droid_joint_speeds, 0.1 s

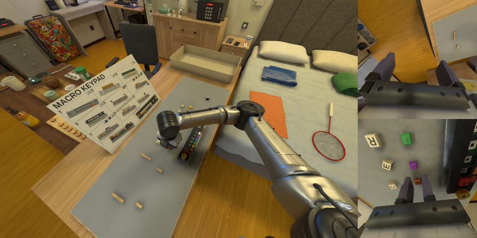R joints 69 35 -77 115 75 -97 135, 447 -117 42, 0 0 -100, -85 -52 0, 22. L joints 159 74 -129 117 117 -108 41, 351 407 337, 0 0 -100, 0 -100 0, 94. Torso joints 281. Base. Head -30 54. Camera 223 -36 571, 51 -29 -81, -50 -87 0

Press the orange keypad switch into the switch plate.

[-0.05, 0.00, -0.03, -0.01, -0.06, 0.04, -0.01, 0.76, 0.00, 0.00, 0.00, 0.01, 0.00, 0.00, 0.00, 0.00, 0.000, 0.000, 0.000, 0.00, 0.00, 0.00]
